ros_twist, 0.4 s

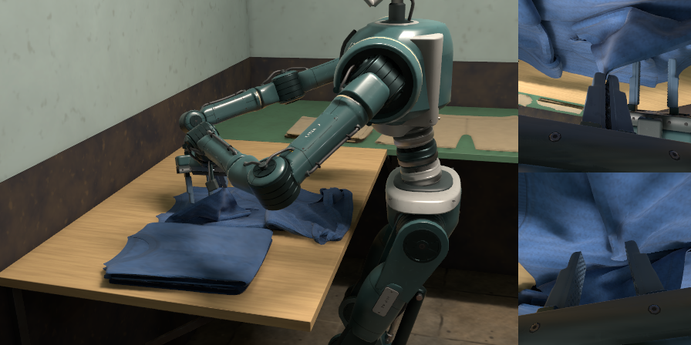R 532 24 849, -16 27 -95, -84 -54 -1, 44. L 447 89 923, 3 -65 -76, 100 4 0, 2. Base. Camera -69 1571 1489, 26 -91 -33, -96 -26 -3

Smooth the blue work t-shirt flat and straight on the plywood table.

right_twist: {linear: {x: 0.005, y: -0.056, z: 0.105}, angular: {x: -0.13, y: -0.06, z: -0.28}}
right_gripper: {position: 0.058}
left_twist: {linear: {x: 0.000, y: 0.000, z: 0.000}, angular: {x: 0.00, y: 0.00, z: 0.00}}
left_gripper: {position: 0.003}
cmd_vel: {linear: {x: 0.000, y: 0.000}, angular: {z: 0.000}}
